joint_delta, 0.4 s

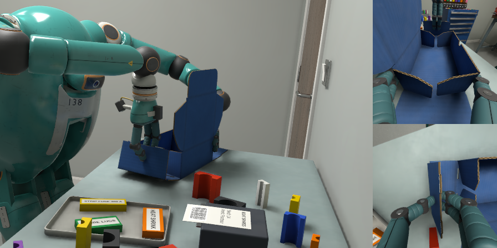R joints 82 60 -67 104 91 -82 -29, 460 -157 69, 0 12 -99, -1 99 12, 0, tips 0 -7 142, 12 8 144, -12 8 145. L joints 53 67 -57 95 143 -49 3, 456 132 51, 2 -90 -43, -100 -2 -1, 126, tips 0 80 143, 12 -77 144, -12 -77 145. Torso joints 474. Base. Camera 1015 -1120 393, -41 89 -21, 89 44 9

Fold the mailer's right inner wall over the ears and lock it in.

R603399445458491390581501t500510496i500491497m500492496 L497493495495496502497499t500478507i500517506m500519506 B500500500
